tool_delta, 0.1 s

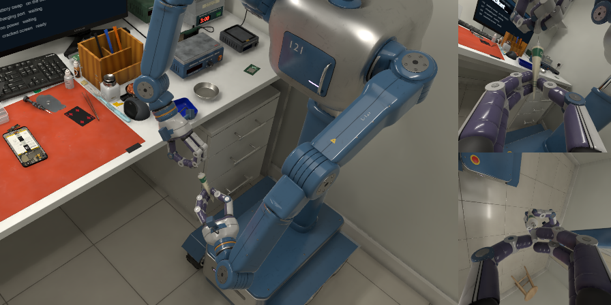R 12 882 803, 51 78 -37, 69 -62 -36, 2, tips 0 -11 130, 12 10 132, -12 5 130. L 63 961 774, -28 -8 96, 86 -45 22, 2, tips 0 10 145, 12 -10 147, -12 -7 147. Camera 1804, 8 71 70, 99 -12 0

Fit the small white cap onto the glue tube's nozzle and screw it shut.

R501500501501499503498t500504497i500493495m500499499 L500500500500500500498t500485493i500515493m500510496
